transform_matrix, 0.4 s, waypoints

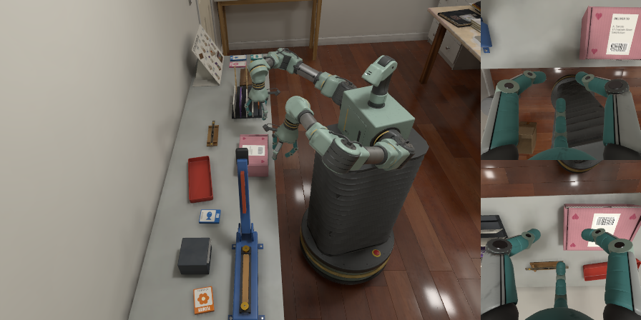R 445 -310 208, 0 0 -100, 73 68 0, 74, tips 0 -45 147, 39 22 147, -39 22 147. L 453 24 234, 27 -8 -96, 22 -97 14, 55, tips 0 35 146, 31 -18 147, -30 -18 147. Base. Camera 785 979 1175, -12 -71 -69, -97 23 -7
right matrix: -0.683 0.731 0.001 0.445 0.731 0.683 0.001 -0.310 0.000 0.001 -1.000 0.208; gripper: 0.074; thumb: 0.000 -0.045 0.147; index: 0.039 0.022 0.147; middle: -0.039 0.022 0.147
left matrix: 0.938 0.219 0.268 0.453 0.248 -0.966 -0.080 0.024 0.241 0.141 -0.960 0.234; gripper: 0.055; thumb: 0.000 0.035 0.146; index: 0.031 -0.018 0.147; middle: -0.030 -0.018 0.147
base: 0.000 0.000 0.000

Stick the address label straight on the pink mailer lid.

done
